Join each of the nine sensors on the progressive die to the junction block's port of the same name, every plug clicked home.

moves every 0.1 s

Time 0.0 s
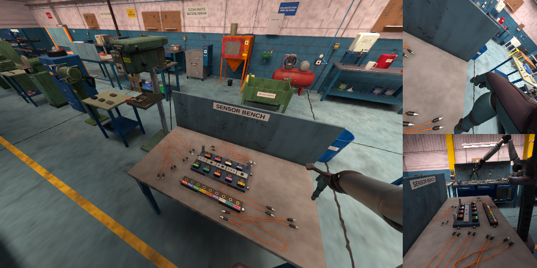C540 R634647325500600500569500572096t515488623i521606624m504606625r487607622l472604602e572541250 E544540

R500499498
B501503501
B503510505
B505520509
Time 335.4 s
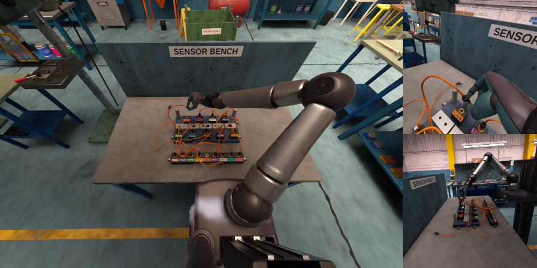C558 R484642385449586502466477591002t516534624i516558625m507545563r490543556l478542551e580558314 E500557

R494521502487483509500
R494522502486483508500
R495522503485484508500
R496522503484484507500
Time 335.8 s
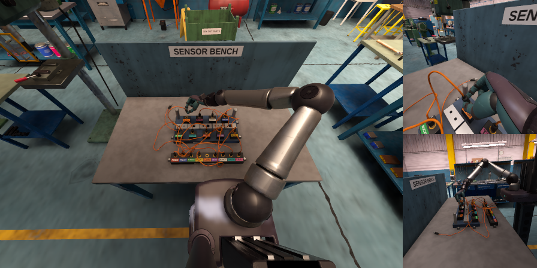C558 R482650385442578475448488584002t516534624i516558625m507545563r490543556l478542551e583572322 E500557

R496521504484485505500
R496521505484486504500
R495519505485488503500
R496517507486489502500
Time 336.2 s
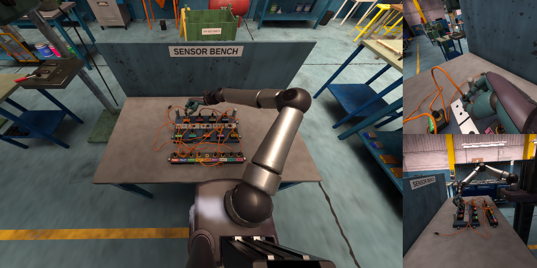C558 R480656386444569454436498577002t516534624i516558625m507545563r490543556l478542551e578582331 E500557

R496518512490492501500
R497518517493494501500
R498516519
R499510517
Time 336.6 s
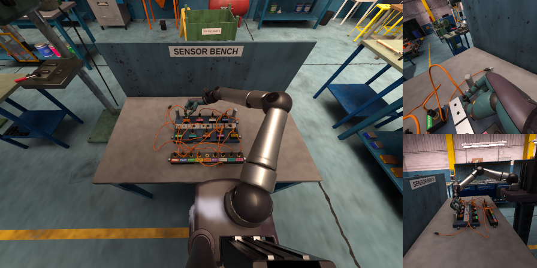C558 R479662390448561441429506570002t516534624i516558625m507545563r490543556l478542551e571591337 E500557

R500505511
R500501505
hold
hold
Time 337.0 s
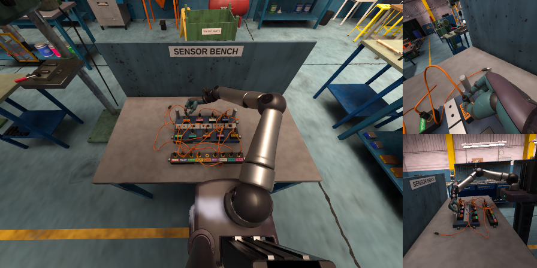C558 R479664394448561441429506570002t516534624i516558625m507545563r490543556l478542551e569594339 E500557

hold
hold
hold
R499499500
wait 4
R501500499500500502500
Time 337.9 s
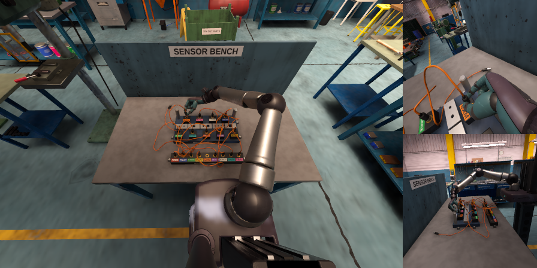C558 R478664394448561441429506570002t516534624i516558625m507545563r490543556l478542551e569594339 E500557

R501502499499500504500
R501503500499500505500
R501504500499500506500t502516494i502485494
R500504500
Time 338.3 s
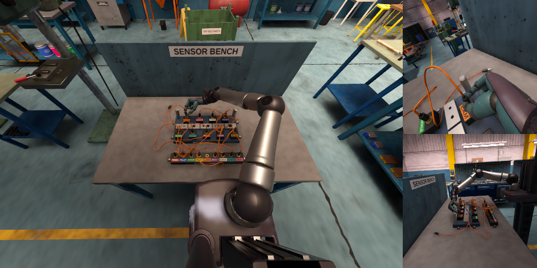C558 R478665394445558440428504570002t516534624i516558625m507545563r490543556l478542551e570597340 E500557

R500504499
R500503499
R501503499
R501503499501500501500
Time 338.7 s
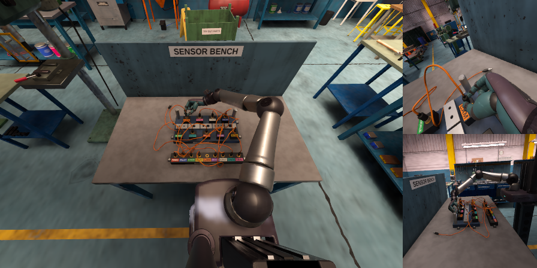C558 R478666394443557440428502570002t516534624i516558625m507545563r490543556l478542551e570599340 E500557

R501503499502500502500
R501504499503500503500
R501504498503500503500
Rt500515495
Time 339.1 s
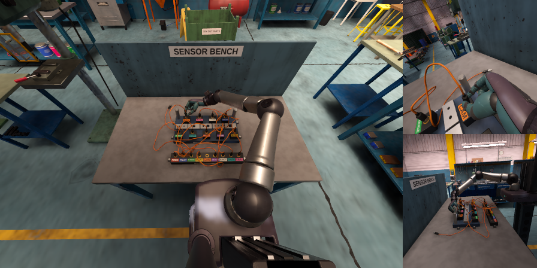C558 R478667394442556442428498570002t518535623i516558625m507545563r490543556l478542551e572601340 E500557

hold
Rt498514495
hold
hold
R500503497503500498500t498521492i504477490
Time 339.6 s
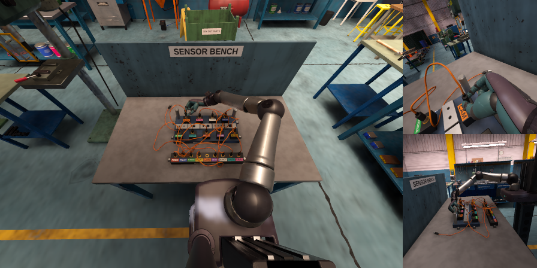C558 R478667395441556442429497570002t518535623i516558625m507545563r490543556l478542551e572602340 E500557

R500503497505500496500t499524490i505474488
R501504496507500498500t499525490
R501506495507500501500
R503509495506500503500i504473487
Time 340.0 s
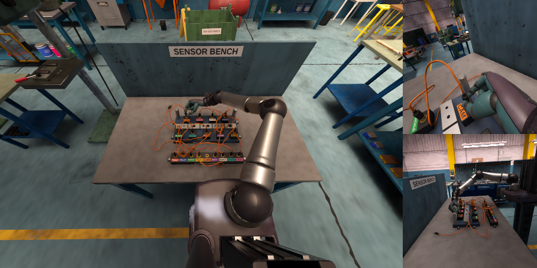C558 R478667395441561447429492570001t519536624i516558625m507545563r490543556l478542551e573601339 E500557

R503511495506500504500t498524490i505473487
R502512495505500504500
R501513495505500504500t499524489
hold
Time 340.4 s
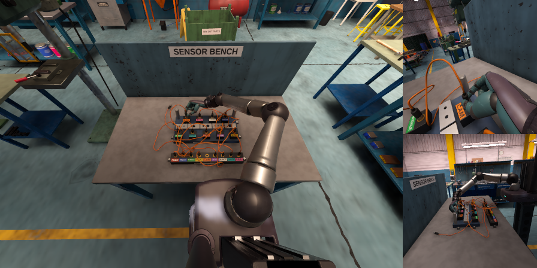C558 R479668395438560450430485570000t521537623i516558625m507545563r490543556l478542551e577604338 E500557

hold
R500508495501499500500
hold
hold
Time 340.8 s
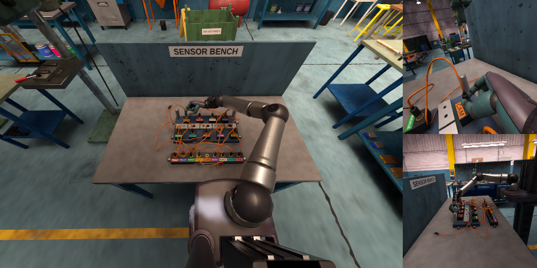C558 R479669394437560451430482569000t522537623i516559625m507545563r490543556l478542551e578606338 E500557

hold
R500505496497499495500t498512496i502485495
R500503498494499492500t500499500i500499500
R499500499491500490500t500498500i500502500
R499497500491500490500t500496500i500503500
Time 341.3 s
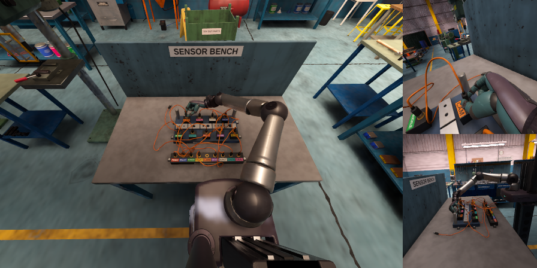C558 R479669394441561448429490570002t523536623i515561626m507545563r490543556l478542551e575603338 E500557

R499495500494500493500
R499494499
R499490499t499500500
R498485498499500499500
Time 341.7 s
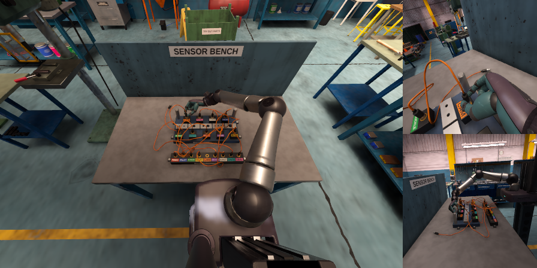C558 R479667394444562444429499570006t522533623i515563626m507545563r490543556l478542551e572598339 E500557

R498482498
R498482498
R499487498
Rt498499501m500498503r500499502l501498502
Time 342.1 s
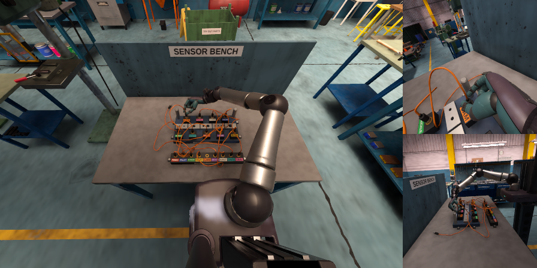C558 R478662394445562444429500570005t521534623i515563626m507545563r490543556l478542551e571594338 E500557

Rt496497501m500498504r500498506l500499503
Rt495497501m500499508r500499505l501498505
Rl500500504
Rt497498501m500500504r500500502
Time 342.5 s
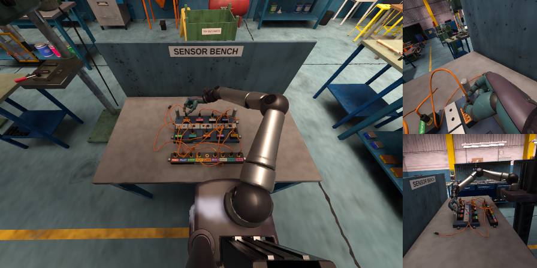C558 R478661394445561444429500570007t517531624i516563626m507543570r490541562l478540556e572594338 E500557

R500499500t498503501i500494500m499500504r500499505l501499504
R499499500t499504500l501499503
Rt500506500i501493500
R499500500t500503499i501496499
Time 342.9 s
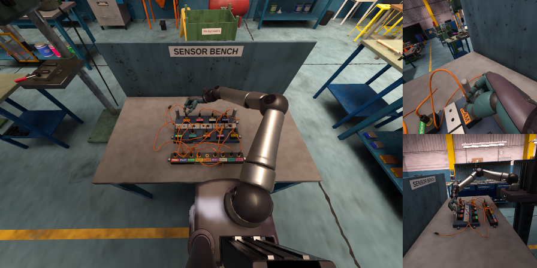C558 R478661394445561444428500570001t515534624i516558626m506543574r490540566l479539560e571594338 E500557

Rt500507498i501493497m500501499r500500499l500500499
R500501499t500502499i500496499m500501500r500500499l501500500
R501501499t500506498i501493498m500500498r500500498l500500499
R501502499t501510497i502488496m500500497r500500497l501500497
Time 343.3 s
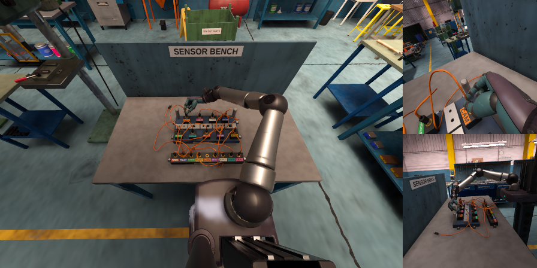C558 R478662394445561444429500570000t516537624i516553625m506544574r490540565l479539559e571594339 E500557

R502503498t501512496i502487495
R502503497m500500497r500500497
R503504496m500500497r500500497l501501498
R503506496m500500497l501500498
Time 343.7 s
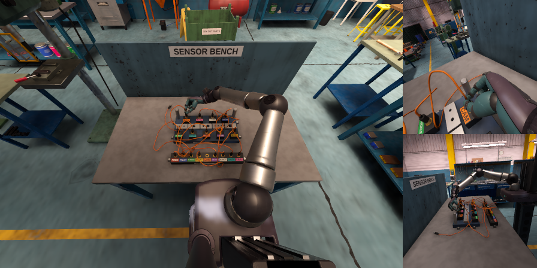C558 R478662394444561444429499570000t516538623i517551624m506544569r490540562l479539556e571595339 E500557

R502508497m500500497r500500497l500500498
R501510498m500500497l500500498
R501511498m500500497r500501497l500500498
R501512497m500500497l500501498
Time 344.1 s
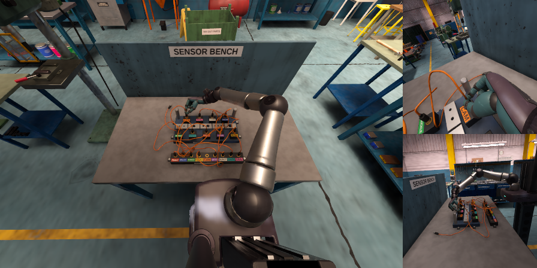C558 R478663394444561444429499570000t516538623i517551624m506544566r490540559l479540553e571596339 E500557

R501512497r500501498
R501511497m500501498r500501498l500501499
Rr500501499l500501499
Rr500501499
Rr500502499l500501499
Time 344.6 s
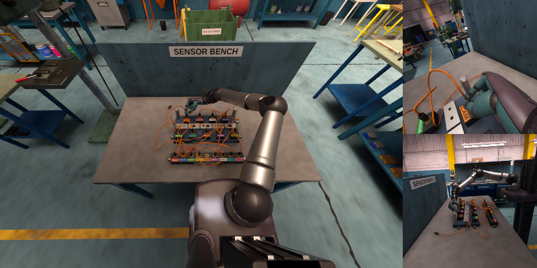C558 R478664394444561444429499570000t516538623i517550624m506545563r490543556l478542551e572596339 E500557

hold
Ri502491496
Rt500506498i501496498m500500502r500499502l500499501
Rt499497500i499506500m500497505r500498506l501498505
Rt498491501i498513501m500499509r500496507l501497506
Rt498490502i497514502r500498507l501499505
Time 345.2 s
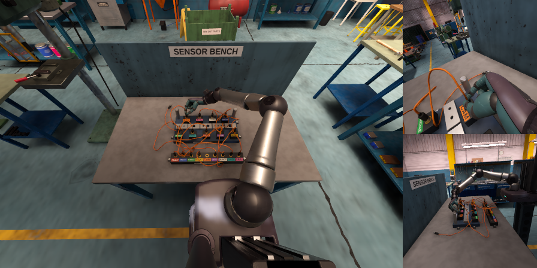C558 R478664394444561444429499570000t517537623i518552623m506543567r490541559l478540554e572596339 E500557

Ri497516503m500500505
Rt499497500i496518503m500500502r500501503l500500502
Ri496519504m500500502l500500502
Ri498509502
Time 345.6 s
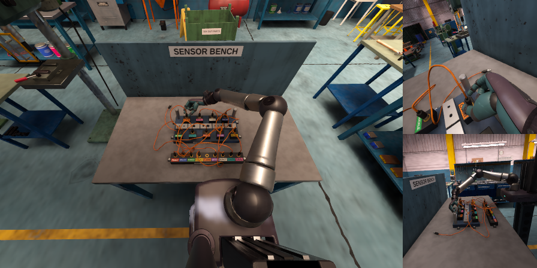C558 R479666394445561444428500570013t515529624i514569626m506543573r490540565l479539558e572597339 E500557

Ri500497500l500500501
R501496499i501494499l500500501
R505491504i501495499
R509483509500500499500
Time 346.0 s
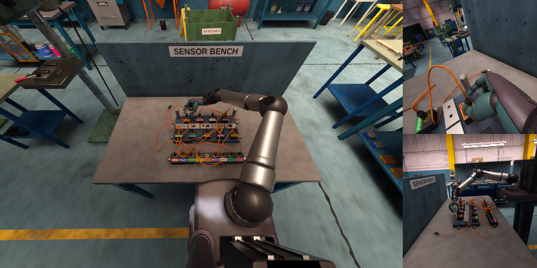C558 R479665394445561444428500570011t515528624i515566625m506543574r490541566l478539559e572596339 E500557

R509472512504499496500
R506465511508497492500i500499500
R501459509513496488500
R496457507515496486500
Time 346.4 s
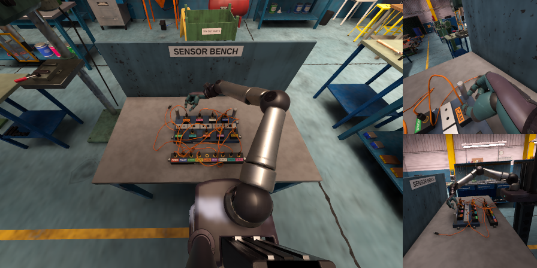C558 R481655398451569447427500568011t515528624i515565625m506543574r490541566l478539560e569587337 E500557

R490458506517496485500
R485460507518496485500
R479465511518495485500
R474471514518495485500
